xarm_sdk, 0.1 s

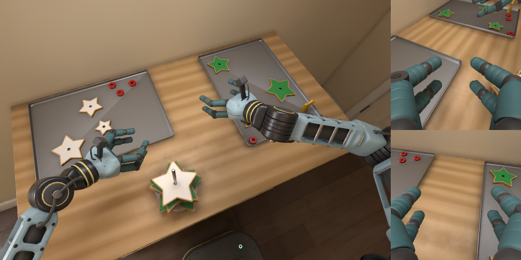R 598 -98 132, 84 22 -50, 25 -97 0, 90, tips 19 -53 131, 19 53 131, -19 54 131, -19 -54 131. L 538 174 124, 43 -79 -43, -88 -47 0, 36, tips 19 26 131, 19 -26 131, -19 -28 131, -19 28 131. Base. Camera 270 129 668, 41 -19 -89, -37 -93 4
right.set_servo_cartesian([598.0, -97.6, 132.4, -179.9, -60.2, 14.5])
right.set_gripper_position(688)
right.move_thumb(18.6, -53.1, 131.2)
right.move_index(18.6, 53.5, 131.4)
right.move_middle(-18.6, 54.4, 131.3)
right.move_ring(-18.6, -54.3, 131.2)
left.set_servo_cartesian([537.9, 173.6, 124.3, -179.6, -64.7, -62.0])
left.set_gripper_position(274)
left.move_thumb(18.6, 26.2, 131.0)
left.move_index(18.6, -26.0, 131.2)
left.move_middle(-18.6, -28.2, 131.4)
left.move_ring(-18.6, 28.1, 131.0)
base.move(0.0, 0.0, 0.0)

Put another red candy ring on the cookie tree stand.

right.set_servo_cartesian([598.1, -97.4, 132.4, -179.8, -60.2, 14.5])
right.set_gripper_position(690)
right.move_thumb(18.6, -53.3, 131.2)
right.move_index(18.6, 53.8, 131.3)
right.move_middle(-18.6, 54.5, 131.5)
right.move_ring(-18.6, -55.1, 131.3)
left.set_servo_cartesian([601.0, 180.0, 118.5, -179.8, -64.7, -50.4])
left.set_gripper_position(204)
left.move_thumb(18.6, 20.2, 130.0)
left.move_index(18.6, -18.0, 129.2)
left.move_middle(-18.6, -19.2, 129.4)
left.move_ring(-18.6, 20.1, 130.0)
base.move(-0.1, 0.0, 0.0)
